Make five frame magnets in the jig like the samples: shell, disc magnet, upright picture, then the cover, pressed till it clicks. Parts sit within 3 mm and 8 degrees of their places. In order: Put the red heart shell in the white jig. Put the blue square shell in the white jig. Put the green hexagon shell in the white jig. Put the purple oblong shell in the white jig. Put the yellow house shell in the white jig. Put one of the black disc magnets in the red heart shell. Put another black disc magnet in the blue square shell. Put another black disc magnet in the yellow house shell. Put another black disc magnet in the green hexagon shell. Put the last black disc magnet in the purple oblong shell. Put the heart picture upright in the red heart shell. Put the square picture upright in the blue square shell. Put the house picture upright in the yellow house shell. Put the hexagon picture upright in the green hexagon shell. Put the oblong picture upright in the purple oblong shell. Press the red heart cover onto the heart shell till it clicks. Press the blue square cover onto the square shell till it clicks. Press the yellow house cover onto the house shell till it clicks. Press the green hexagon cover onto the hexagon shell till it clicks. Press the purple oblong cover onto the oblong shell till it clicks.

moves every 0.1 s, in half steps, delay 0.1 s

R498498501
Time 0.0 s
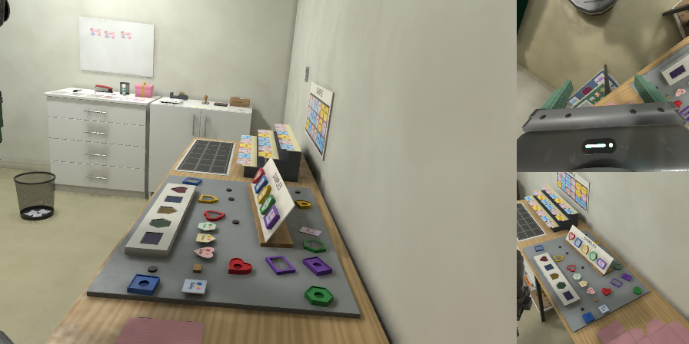C517 R374551417499600500561500579110e302460466

B503501504
B511502513
B522505526
R503502498 B533508538
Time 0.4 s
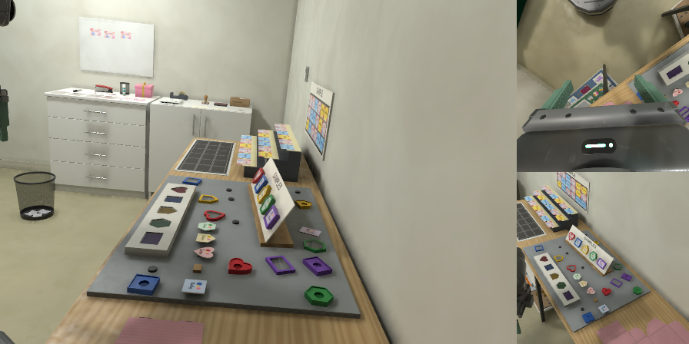C517 R377550419500600500559500581110e304460466

B543511550
B551513559
B557516567
B561518573
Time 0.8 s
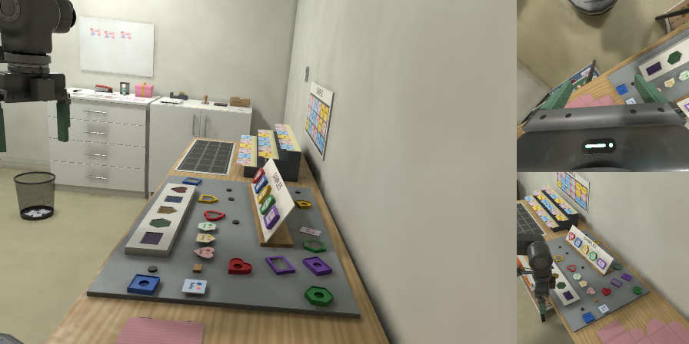C517 R405550429500600500545500589110e323460464

B564518576
B565518577
B564518576
B560517572
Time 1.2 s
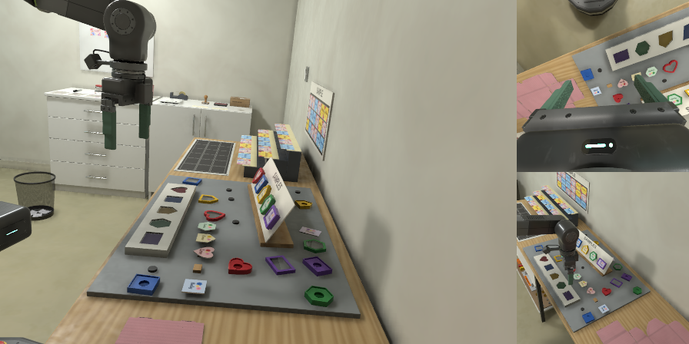C517 R441551452499600500524500597110e352460468

B555516566
B549513558
B541511548
B531508537
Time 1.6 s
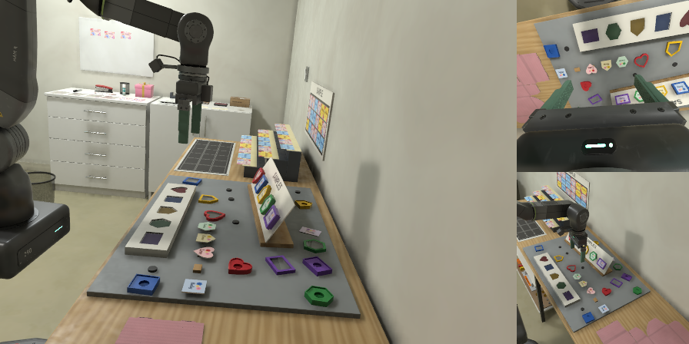C517 R467551478499600499505501600110e378460477

B520505524
B509502511
hold
hold
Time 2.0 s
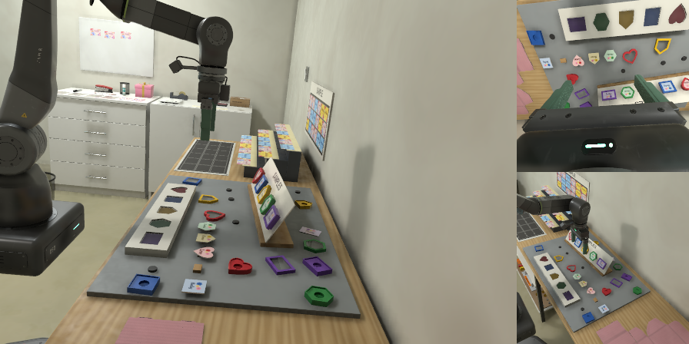C517 R474551488499600499499501600110e387460482

hold
hold
hold
hold
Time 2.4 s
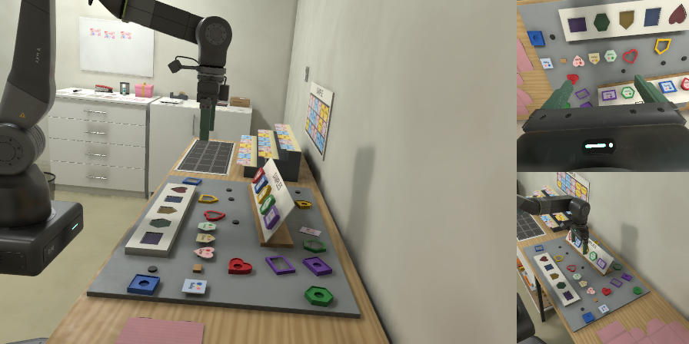C517 R473551487500600500499500600110e387460482

R504508492500498500460
R511520481502498499460
R522540466502496499460
R530558454500494500500
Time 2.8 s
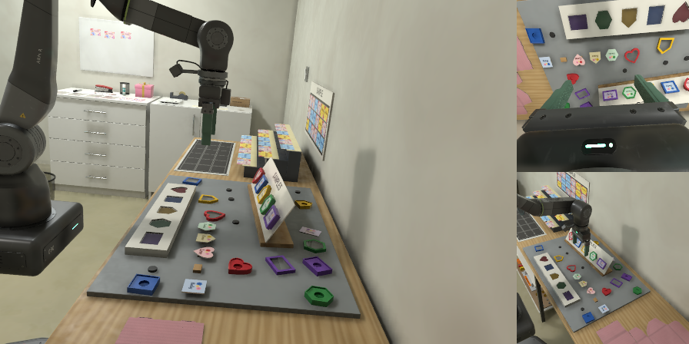C517 R475554485500600500498500600109e389460482

R537574444500492500469
R543584437499490498500
R541588436499490498500
R541590438499490498500
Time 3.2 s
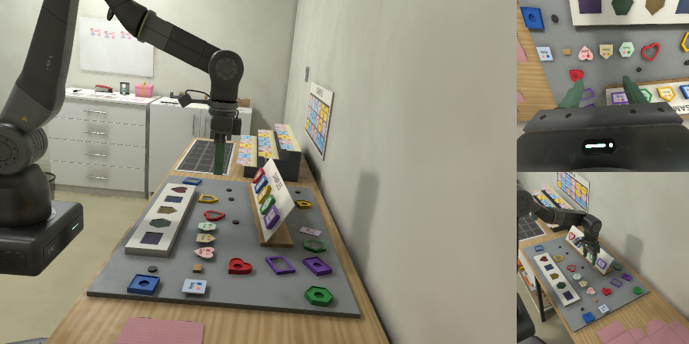C517 R484570472500600500492500600069e402465480

R541592438499490498500
R539594440499492498500
R538594441500492500500
R536592445500492500500
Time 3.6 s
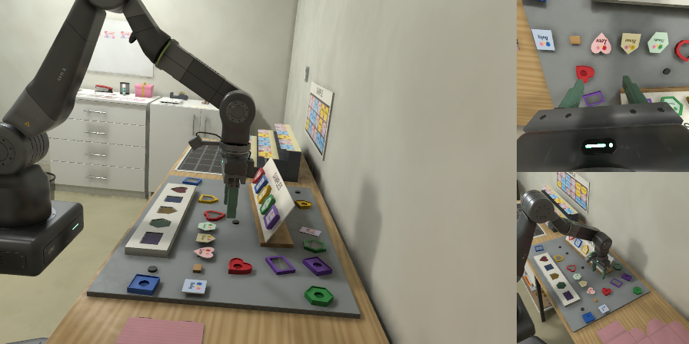C517 R493591459500600500485500599069e420473476

R532584450499492498500
R527572459499494498500
R517550472499496498500
R507532487
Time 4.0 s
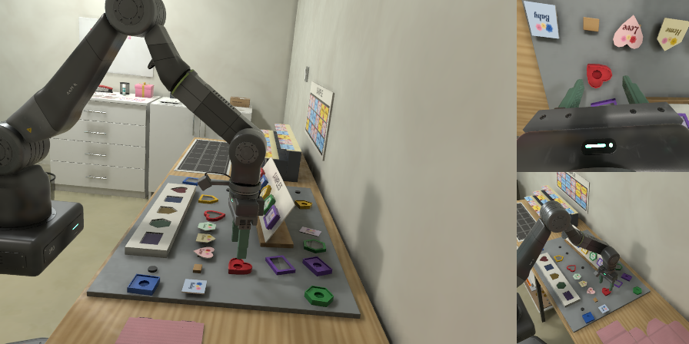C517 R500608449499600500480500598069e434485471

R502514496
hold
hold
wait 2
R497498500
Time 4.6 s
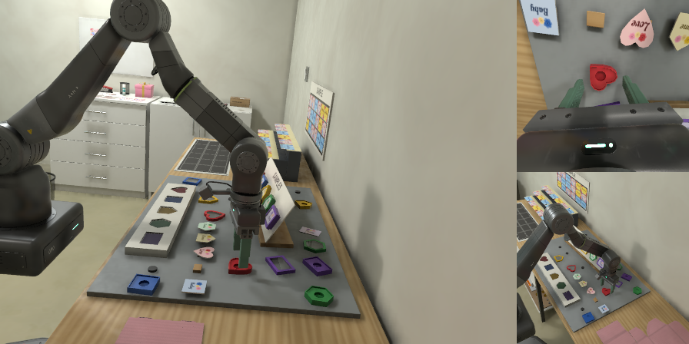C517 R500611448500600500479500598069e437488470

R496496501
hold
hold
hold
R500514503502498499500
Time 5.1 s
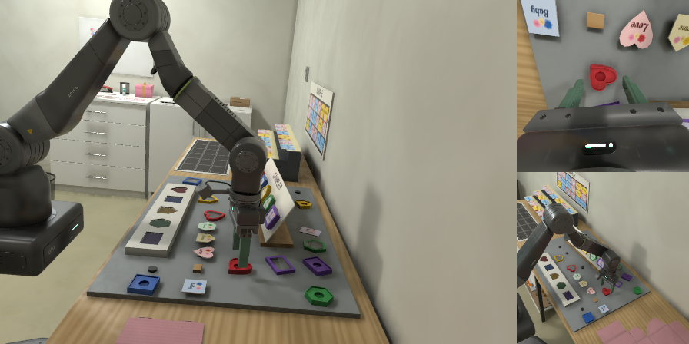C517 R500611448500600500479500598069e437487470

R500528503
R498526501
R498516501
R498506501
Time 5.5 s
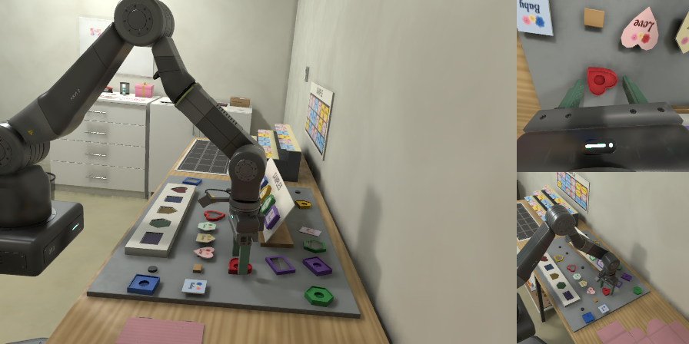C517 R500615449500600501479500598069e439489469

hold
hold
R498498501500500500481
hold
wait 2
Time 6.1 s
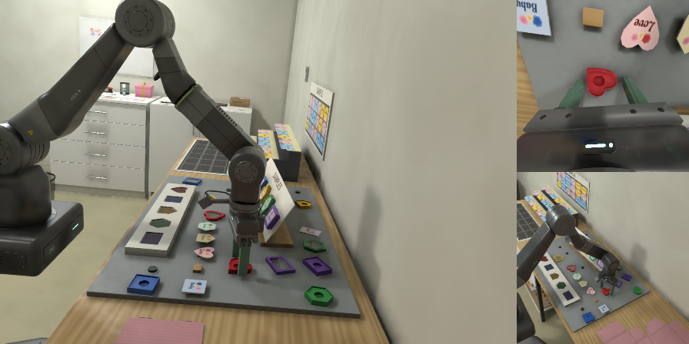C517 R500616449500600501478500598060e440490470

hold
hold
R499498498500500500495
hold
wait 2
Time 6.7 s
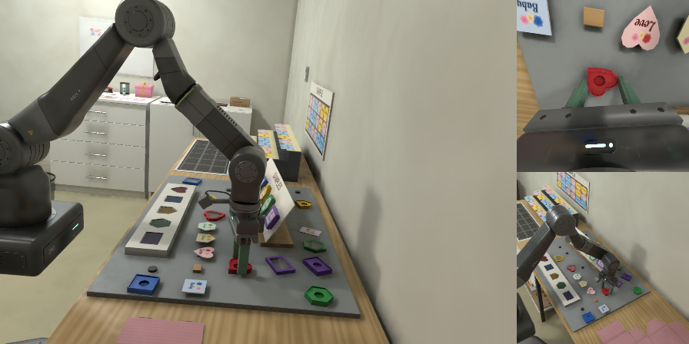C517 R500616449500600501479499598053e440490469

R496486505
R491474512500502500500
R478470540500508500500
R464474571500516500500
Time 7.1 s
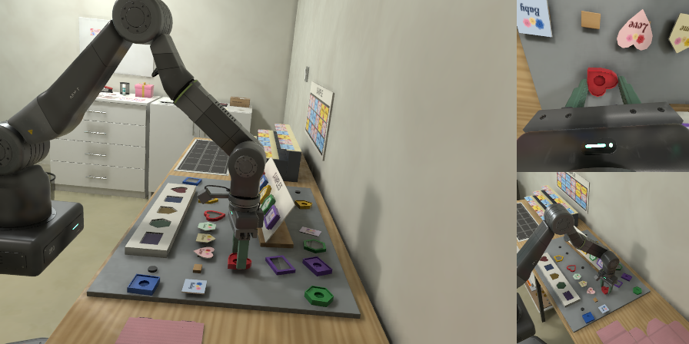C517 R499613451500600501480500598053e438488470

R453476596500522500500
R446478607500524500500
R442480612500524500500
R441482613501524502500
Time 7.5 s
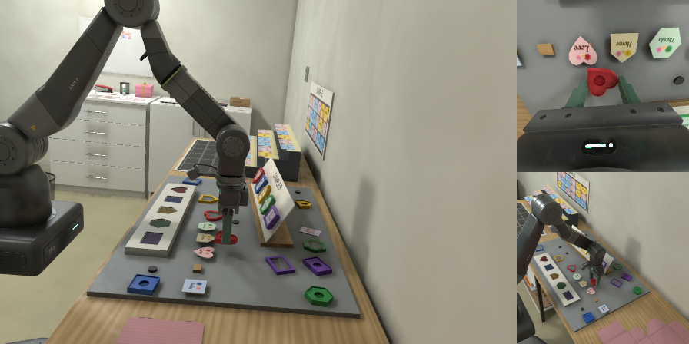C517 R489608471501600500496500600053e430481480

R442484612501526502500
R442488612501526502500
R441490613503526500500
R441492613503526500500
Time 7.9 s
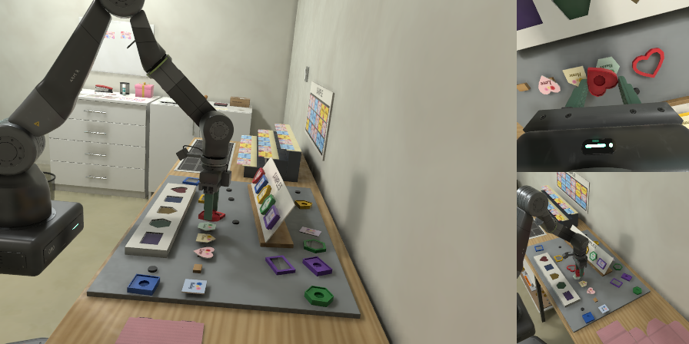C517 R477605496500600499515500599053e420475492

R442494612503526500500
R441496611501526502500
R442498612500526500500
R441502613500526500500
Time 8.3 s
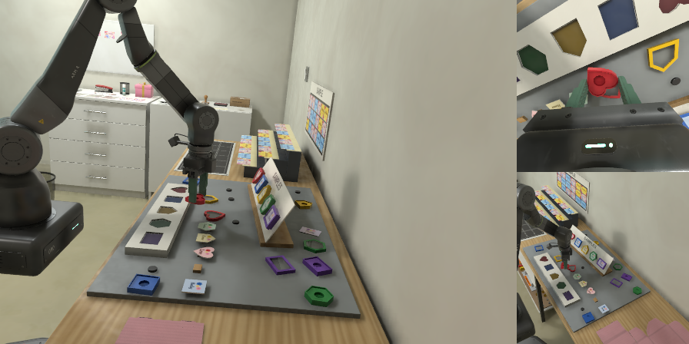C517 R465604520500600500533500594053e411473503

R442504612503526500500
R444506611503524500500
R448508600503522500500
R456508584501520502500
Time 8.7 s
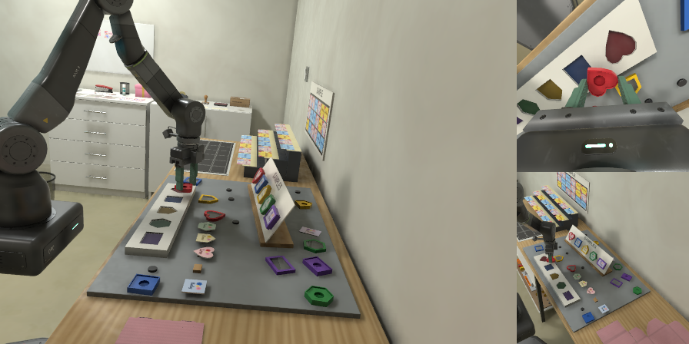C517 R453605544501600500550500587053e403473515

R471508557501514502500
R484510532501508502500
R493506513
R497502502
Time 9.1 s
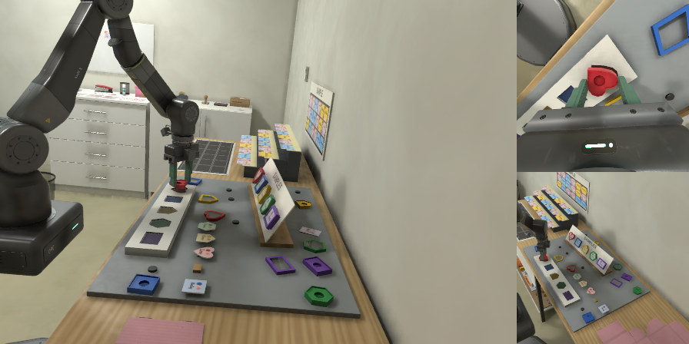C517 R447608555500600500558500582053e401475522

hold
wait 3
R500498497
hold
R500498497
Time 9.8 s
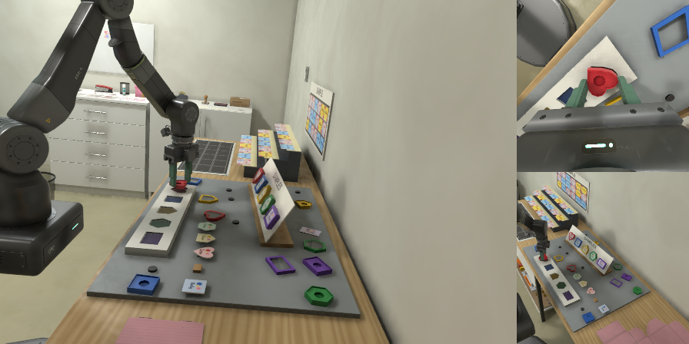C517 R447608555500600500558500582053e401476523

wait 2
R502504499
R503510498
R502512499
R500512500
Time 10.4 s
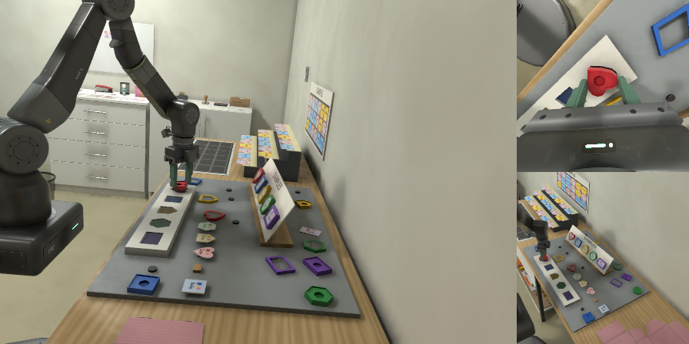C517 R448609555500600500558500582053e402476523

R499512498
R499510498502500499510
R499506498502500499509
hold
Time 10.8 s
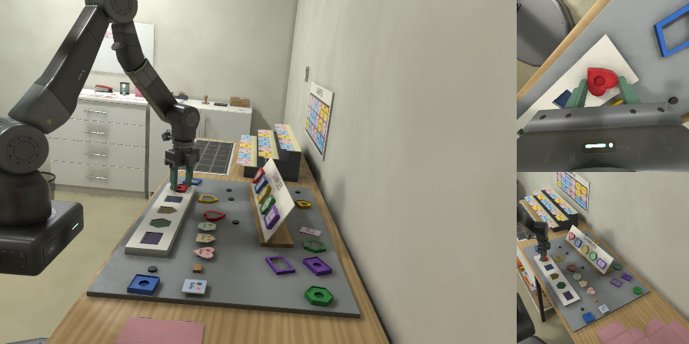C517 R448612555500600500558500582053e403478525

hold
hold
hold
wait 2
R499484496
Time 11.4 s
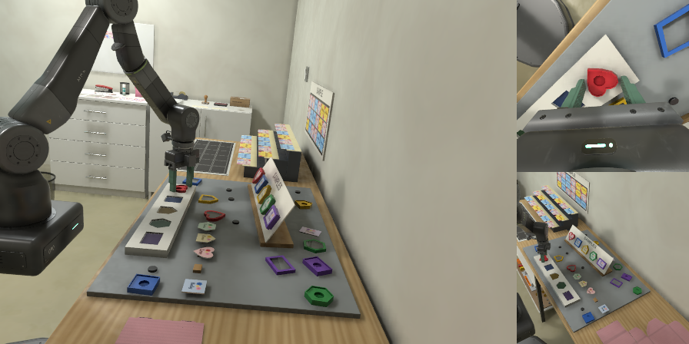C517 R448612555500600501558499582062e403478525

R500472490
R501470459499496498500
R502476420499490498500
R503482392500488500500
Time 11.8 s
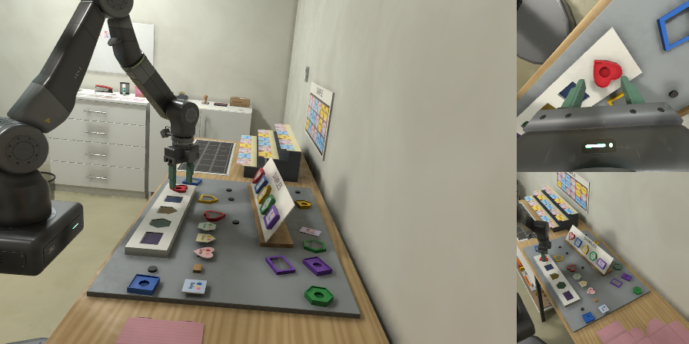C517 R448607549501600500556499583062e401475521

R505486378500486500500
R505490372500484500500
R504490371498484501500
R504492371497486500500
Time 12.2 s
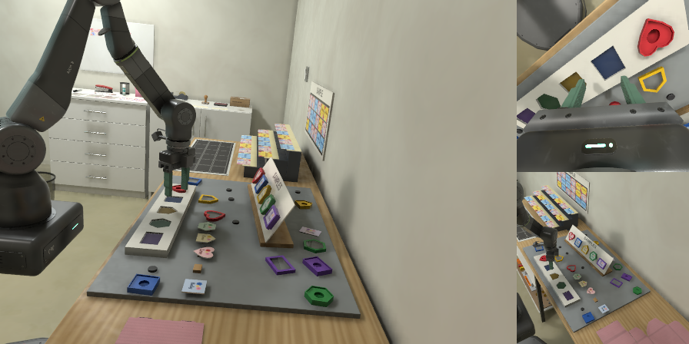C517 R449605523500600501547499588062e401469507

R504496371499486498500
R504498371499484498500
R504500371497484500500
R506500370497486500500
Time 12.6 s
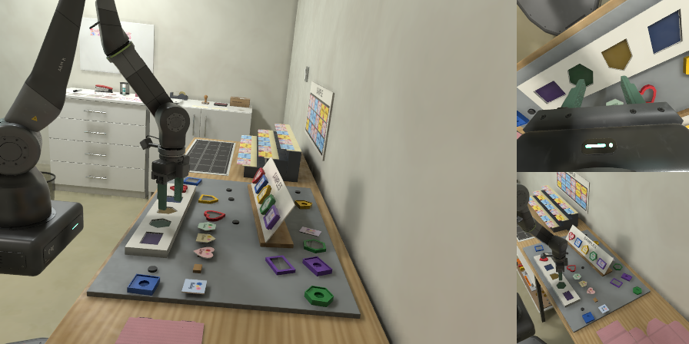C517 R450604496501600501536499593062e402466494

R506502370498486501500
R507506371500484500500
R505508372499484498500
R505510372497486500500
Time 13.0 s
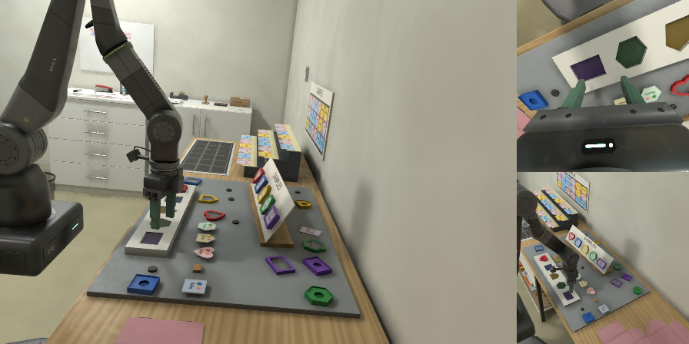C517 R452605469500600502526498597062e405466481

R505510372497486500500
R507514371497484500500
R505514372497484500500
R505516385497486500500
